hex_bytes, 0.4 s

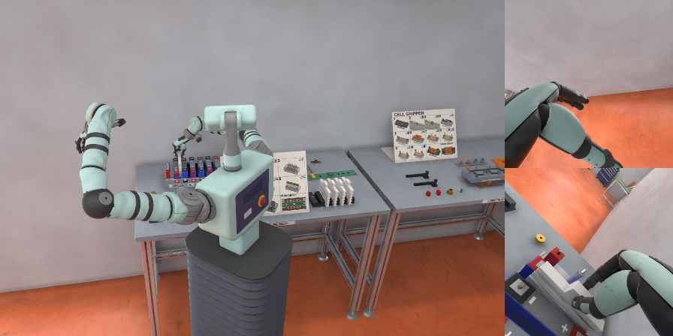R -338 1139 1959, -3 100 -2, -98 -4 -19, 3, tips 14 28 104, 14 50 106, 5 38 52. L -526 760 1303, -1 100 0, 85 0 -53, 81, tips 13 10 103, 18 -89 104, 3 -90 105. Base. Camera 1287, 2 52 85, 100 -4 0

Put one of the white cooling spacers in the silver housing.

8258058448087C87E2FFF800800800800800800800800800800800800800800800000800800800800800800800800800800800800
